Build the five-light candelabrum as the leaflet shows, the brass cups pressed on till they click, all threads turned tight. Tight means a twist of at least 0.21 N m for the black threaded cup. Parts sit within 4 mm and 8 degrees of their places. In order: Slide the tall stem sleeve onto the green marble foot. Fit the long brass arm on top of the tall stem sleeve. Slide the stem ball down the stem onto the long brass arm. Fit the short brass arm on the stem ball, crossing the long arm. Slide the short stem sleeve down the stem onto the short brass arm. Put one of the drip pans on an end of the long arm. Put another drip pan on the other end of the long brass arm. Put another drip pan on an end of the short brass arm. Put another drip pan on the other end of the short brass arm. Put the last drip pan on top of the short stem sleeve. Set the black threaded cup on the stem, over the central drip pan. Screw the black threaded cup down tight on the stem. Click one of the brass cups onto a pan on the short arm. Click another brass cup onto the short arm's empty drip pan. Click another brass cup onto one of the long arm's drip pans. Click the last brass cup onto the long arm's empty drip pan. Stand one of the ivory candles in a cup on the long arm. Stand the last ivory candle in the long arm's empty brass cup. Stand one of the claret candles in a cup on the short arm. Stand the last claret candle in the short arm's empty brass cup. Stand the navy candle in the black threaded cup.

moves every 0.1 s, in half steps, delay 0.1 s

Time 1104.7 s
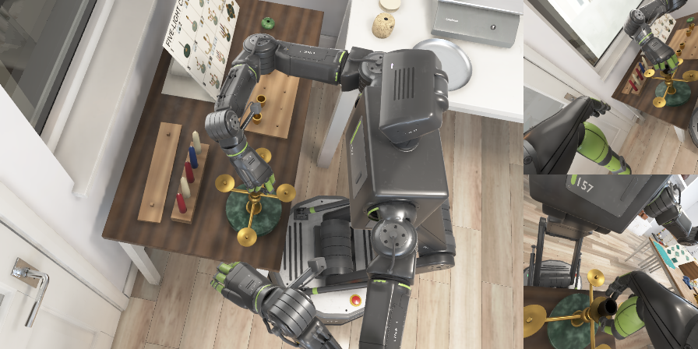C566 R511804379500600500586500450039t515520624i524573626m506574626r490540564l478539558e511773455 L505762301500600501576500435096t515512623i521394624m504394625r487393622l472396602e566762249

Rr500500502
hold
R502500504
hold
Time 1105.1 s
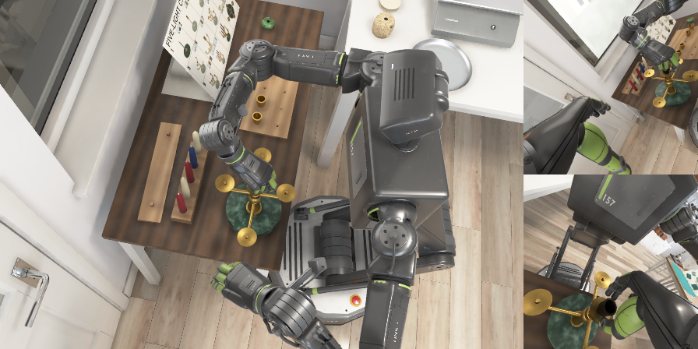C566 R511804379500600500591500459038t515520624i524573626m506574626r490540566l478539559e511773454 L505762302500600500576500435096t515512623i521394624m504394625r487393622l472396602e566762249

Rt500506500i500493500m500493500
Rt500512500i500487500m500487500
R503500502500506500500t500511500i500488500m500488500
R503500502500534500500t500503500m500499499
